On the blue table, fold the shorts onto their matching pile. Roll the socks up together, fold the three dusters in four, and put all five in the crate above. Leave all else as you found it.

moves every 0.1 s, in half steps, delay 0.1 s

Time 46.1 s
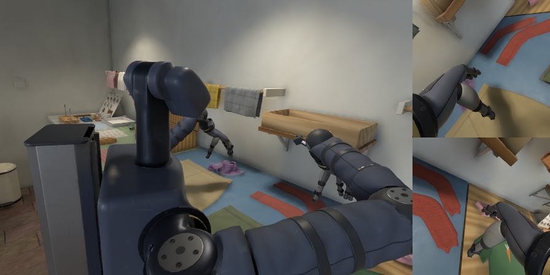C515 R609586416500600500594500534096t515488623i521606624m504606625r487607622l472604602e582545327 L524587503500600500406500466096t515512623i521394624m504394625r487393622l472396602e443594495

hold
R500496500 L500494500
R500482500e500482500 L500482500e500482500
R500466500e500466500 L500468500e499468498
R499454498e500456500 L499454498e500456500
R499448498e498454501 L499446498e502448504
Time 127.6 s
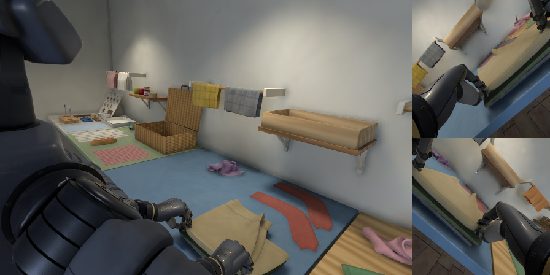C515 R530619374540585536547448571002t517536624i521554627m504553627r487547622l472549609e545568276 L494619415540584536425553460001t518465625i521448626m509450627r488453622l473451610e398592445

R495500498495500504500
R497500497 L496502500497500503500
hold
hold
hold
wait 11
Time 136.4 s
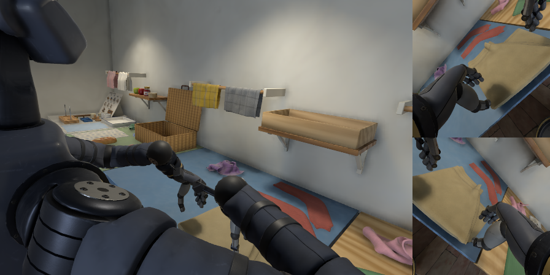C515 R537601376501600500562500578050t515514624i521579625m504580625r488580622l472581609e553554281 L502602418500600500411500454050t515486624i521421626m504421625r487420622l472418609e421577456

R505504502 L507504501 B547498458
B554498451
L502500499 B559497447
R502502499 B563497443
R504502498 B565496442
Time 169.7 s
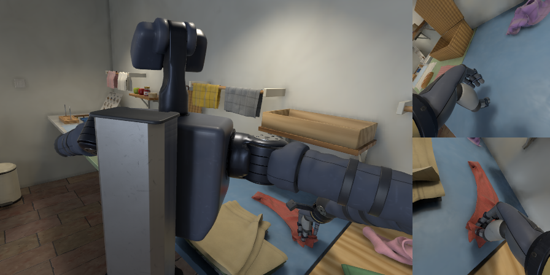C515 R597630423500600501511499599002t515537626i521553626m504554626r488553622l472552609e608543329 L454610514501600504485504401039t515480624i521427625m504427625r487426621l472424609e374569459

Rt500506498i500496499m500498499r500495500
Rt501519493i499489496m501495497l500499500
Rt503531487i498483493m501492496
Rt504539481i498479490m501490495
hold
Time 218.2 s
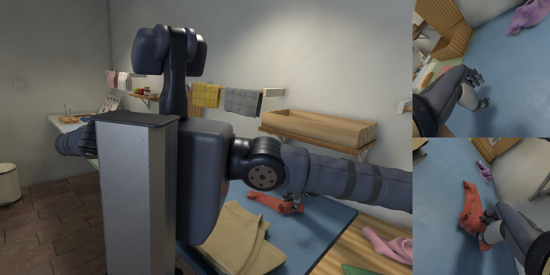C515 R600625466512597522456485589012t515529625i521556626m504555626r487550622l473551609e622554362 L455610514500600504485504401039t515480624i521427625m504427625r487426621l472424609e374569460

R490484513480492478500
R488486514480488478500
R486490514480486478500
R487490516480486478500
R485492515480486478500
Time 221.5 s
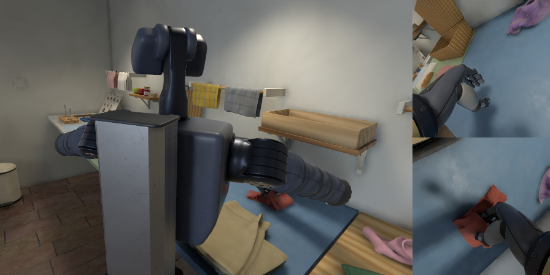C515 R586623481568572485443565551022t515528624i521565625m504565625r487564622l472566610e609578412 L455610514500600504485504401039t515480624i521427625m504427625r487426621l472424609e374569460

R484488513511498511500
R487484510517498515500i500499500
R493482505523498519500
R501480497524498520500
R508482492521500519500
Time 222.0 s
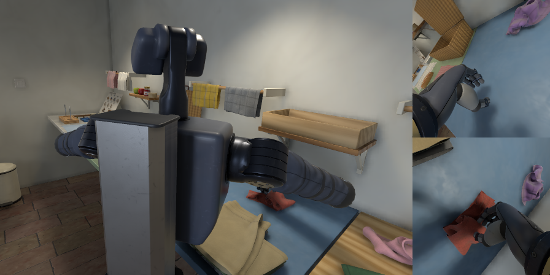C515 R582619485558581499434548558024t515527624i521567625m504566625r487567622l472569610e612578405 L455610514501600504485504401039t515480624i521427625m504427625r487426621l472424609e374569460

R507488495514500512500
hold
R498500501501500502500
hold
hold
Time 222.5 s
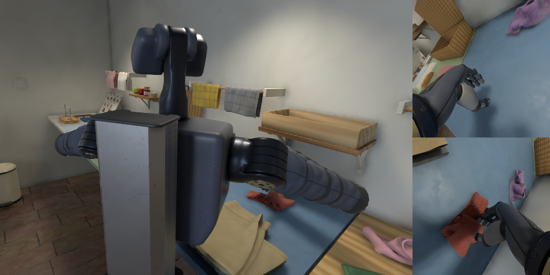C515 R583617484552585506431538562024t515527624i521567625m504566625r487567622l472569610e614577401 L455610514501600504485504401039t515480624i521427625m504427625r487426621l472424609e374569460

R507498495506500510500t500496500i500504500m500505500r500505500l500505500
R511494491513500521500t500487500i500513500m500513500r500513500l500513500
R514492488515500524500t500480500i500520500m500519500r500521500l499521499
R514494488516502523500t500482500i500517500m500516500l501515500
R514496488516502523500i500510500m500511500
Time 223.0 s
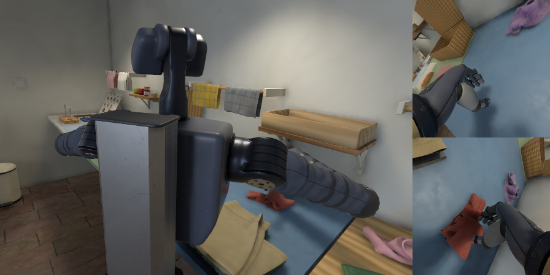C515 R585616482539591513427521565054t515513625i521582626m504581625r487583622l472585610e618575389 L455610514501600504485504401039t515480624i521427625m504427625r487426621l472424609e374569460

R516498487515500524500
R518500486511500526500l500502500
R518502486510500528500
R518502486509500527500
R518504486507500523500
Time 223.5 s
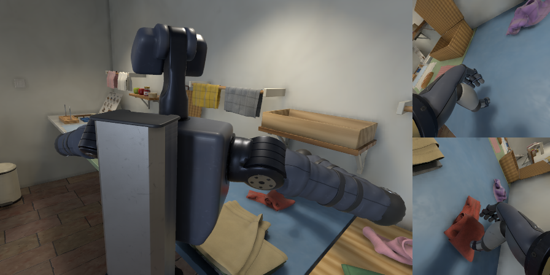C515 R588616479515596525425495566068t515505624i521588626m504589625r487589622l473589609e621569376 L455610514501600504485504401039t515480624i521427625m504427625r487426621l472424609e374569460

R513504490508500518500
R510502494505500513500
hold
hold
hold
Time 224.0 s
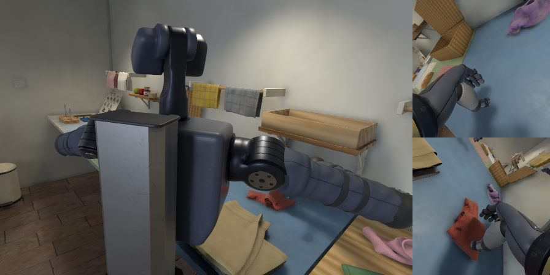C515 R590616477504596529427483566068t515505624i521588626m504589625r487589622l473589609e621567372 L455610514500600504485504401039t515480624i521427625m504427625r487426621l472424609e374569460

hold
R496500502498498496500t500504500i500497500m500496500r500496500l500498500
R492500506496498491500t500505500i500498500m500499500
R487500510494496485500t500516500i500493500m500496500
R482500514493494479500t500503500i500499500m500499500l499502499
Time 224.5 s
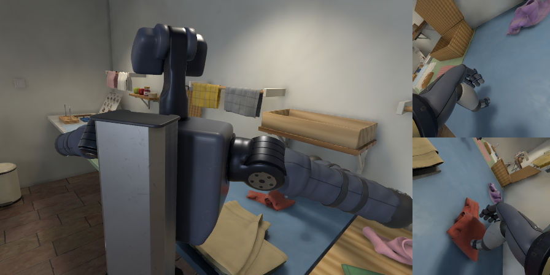C515 R589617478510596527424490565060t515511625i521585626m504586625r487585622l474584611e621569375 L455610514500600504485504401039t515480624i521427625m504427625r487426621l472424609e374569460

R480500515494492474500t500511499i500493500m500495500
R480500515493492473500t500494500i500501500m500499500
R481502512491494473500
R481504512491494473500
R485506511492492471500
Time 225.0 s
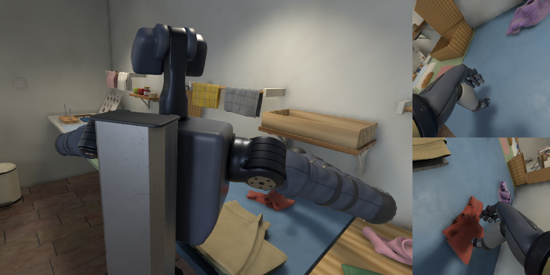C515 R585617482532593521421514559058t515511625i521583626m504584625r487585622l473583611e618574387 L455610514500600504485504401039t515480624i521427625m504427625r487426621l472424609e374569460

R487510510490492472500i500501500
R490514508485496476500
R493518505483500479500
R495520504483500481500
R497518503485502485500
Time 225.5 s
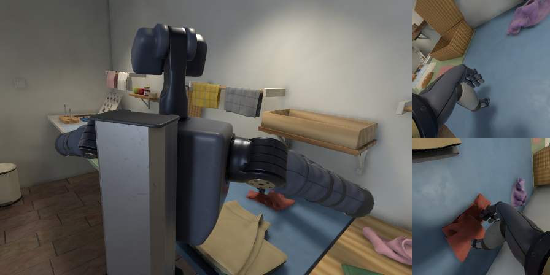C515 R583621484551585510425539553059t515510625i521584626m504584625r487585622l473583611e614578399 L455610514500600504485504401039t515480624i521427625m504427625r487426621l472424609e374569460

R498514501487502490500
R500510500491500493500
hold
hold
R499500498
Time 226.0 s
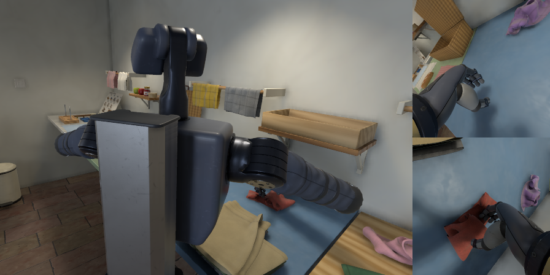C515 R583623484556583504427547550059t515510625i521584626m504584625r487585622l473583611e612579404 L455610514500600504485504401039t515480624i521427625m504427625r487426621l472424609e374569460

hold
Rt500504500i500496500m500496500r500496500
R500502500t500512500i500489500m500488500r500488500l499496498
R502504499i500489500m500488500r500488500
R502504499497502499500t500511500i500488500m500488500r500488500
Rt500510500i500487500m500488500r500487500l500492499
R498502501t500511500i500487500m500488500r500488500l500488500
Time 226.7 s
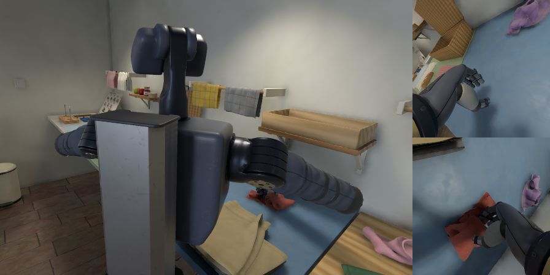C515 R583624483557582503428548550033t515522625i521571626m504570625r487571622l473579609e612579404 L455610514500600504485504401039t515480624i521427625m504427625r487426621l472424609e374569460

R499504498t500511500i500493500m500495500r500494499l500487500
R499504498t500505500i500495500m500495500r500496499l500489500
R500502500497500499500m500499500r500497500l500495500
R500504500t501511496i500491497m500495498r500492500l500491500
Rt502521492i499487495m501493497l500492500
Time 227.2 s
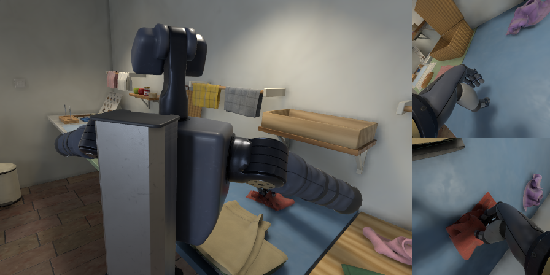C515 R583625483557582502428549550013t515532625i521560626m504560625r487560622l472563609e612580404 L455610514500600504485504401039t515480624i521427625m504427625r487426621l472424609e374569460

R502504499t501517494i499490496m500494498r500494500
R502502499500502500500t501510496i500493498m500497499
R502502499t501508498i500494499m500499500
R500504500497500499500t501506498i500496499
R500504500t500504499
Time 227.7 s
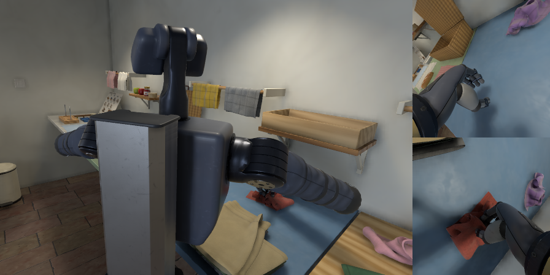C515 R584626483557582501429549550005t515537623i521557625m504557624r487553622l472555609e611580405 L455610514500600504485504401039t515480624i521427625m504427625r487426621l472424609e374569460

R500502500t500503499i500497499m500499500r500499500l500499500
R502502499t500502500
R502504499498502501500t500501500i500498500
hold
R500500500500500500500t500501500l500499500
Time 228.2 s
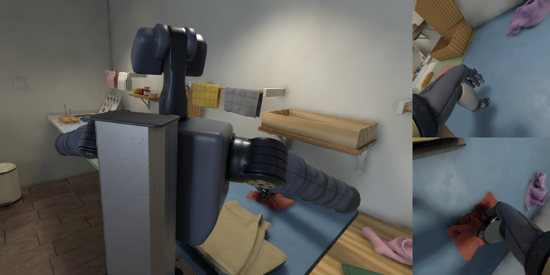C515 R584626483557582499429550550007t515535624i521557625m504557625r487552622l472554609e611580405 L455610514500600504485504401039t515480624i521427625m504427625r487426621l472424609e374569460

R500500500r500499500
Rm500500501
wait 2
Rl500499500
hold
R501498497499500498500
R503492497498498496500
R507488495498500494500
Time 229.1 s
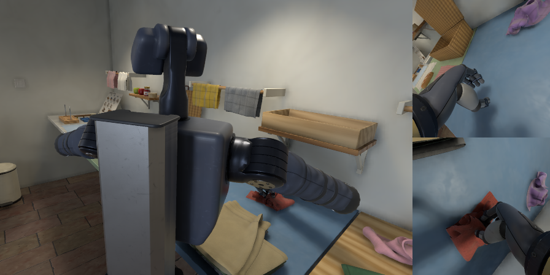C515 R584626483558581499429551549008t515534624i521556626m504557626r487551622l472552609e611580405 L455610514500600504485504401039t515480624i521427625m504427625r487426621l472424609e374569460

R510486494497502493500m500499500r500499500
R514488492496502491500
R517494489496504491500
R515500489495506493500
R511502491496504495500
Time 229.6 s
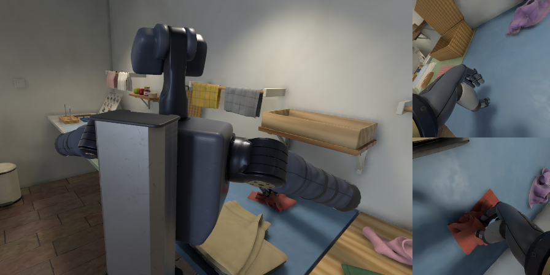C515 R588623480564577495435557549008t515534625i521556626m504556626r487550622l472552609e612578405 L455610514500600504485504401039t515480624i521427625m504427625r487426621l472424609e374569460

R507500495
R503500497499502498500
hold
R500500500
hold
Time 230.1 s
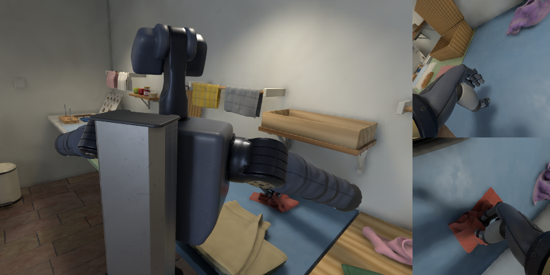C515 R589624479565576493437559550008t515534625i521556626m504556626r487550622l472552609e612578405 L455610514500600504485504401039t515480624i521427625m504427625r487426621l472424609e374569460

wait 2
R500500500501500502500 L506500500500504500500t500495501i500504501m500505500r500505500l501506500
L514500498502506499500
R502500499501500502500 L520500496502510499500t500495500i500504500m500505500r500505500
R502500499501500502500 L526498495502514499500t500494500i500506500m500505500r500505500l500505500
R499500498502500504500 L533498497503516497500t500494500i500506500m500505500r500505500l500505500
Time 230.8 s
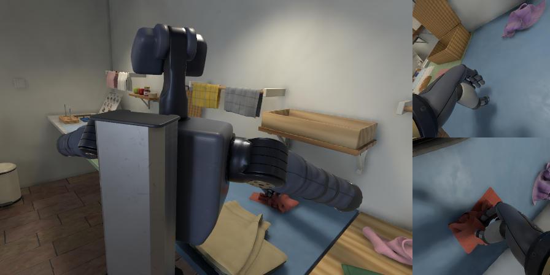C515 R589624479564577493436558550008t515534625i521556626m504556626r487550622l472552609e612578404 L459610514501600505477506403027t515475625i521432625m504433625r487432621l473430609e376570461

R499498498502500506500 L537500495503518497500i500505500m500505500r500505500l500505500
R502498499502500506500 L545500494505522496500t499495500i500506500m500506500r500505500l500505500
R502498499504500505500 L552498494505526496500t499494500i500506500m500505500r500505500l500505500
R500498500504502505500 L558498493505530496500t500494500i500506500m500506500r500505500l500505500
R500500500502502506500 L560498492505532496500t500494500i500506500m500506500r500505500l500505500
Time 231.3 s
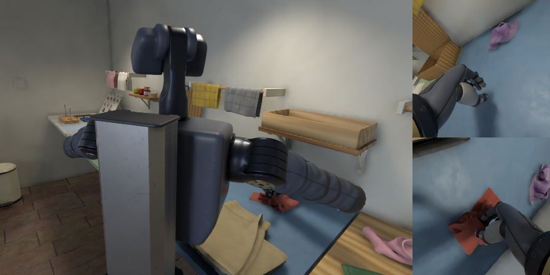C515 R589623479560580495433553552008t515534625i521556626m504556626r487550622l472552609e613578402 L472609512506599508456510411010t515466625i521441626m504441626r487440621l473438609e380572464

R502500499503500507500 L562500492507532495500t500494500i500506500m500506500r500505500l500505500
R502498499503500507500 L564500493507532495500t500494500i500506500m500506500r500505500l500505500
R502498499505500507500 L566500492507532495500m500502499r500506500l500506500
R502500499505500507500 L565500490507532495500t501490497i500507498m500504499l500504500
R500500500502500506500 L563502491507532495500t502479491i499512495m501506497
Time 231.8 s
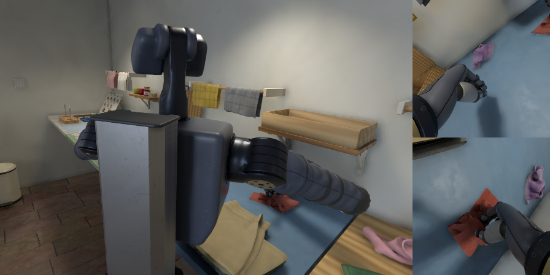C515 R589623479555584498430547554007t515534625i521556626m504556626r487550622l472552609e614577399 L490609510513598511432517429000t515459625i521448626m504448625r487448622l472446609e389576469

R501498497502502506500 L563502491505532496500t504469484i498518492m501509496
R502498499505502507500 L563502491505532496500t503477489i498514494m501506497
R502500499505500507500 L565502490506532493500t502488495i499509497m500503499
R502500499503500507500 L567504489505532491500t501498499i499504499m499501500e539500521
R502498499503500507500 L569506488505530491500t500501500i501503499m499500500
